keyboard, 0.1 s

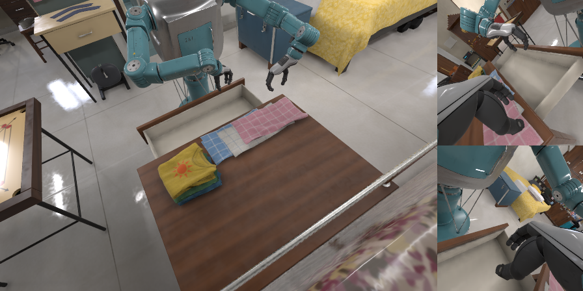R -54 634 820, 0 100 1, 59 0 81, 46, tips 15 16 125, 21 77 125, 4 78 126. L 194 621 766, 3 100 -3, 93 -1 37, 45, tips 15 -17 124, 21 -77 125, 4 -77 125. Base. Camera 1430, -10 81 58, 99 12 0

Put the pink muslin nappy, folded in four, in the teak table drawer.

R> d15 r1 w2 e2 L> s1 q1
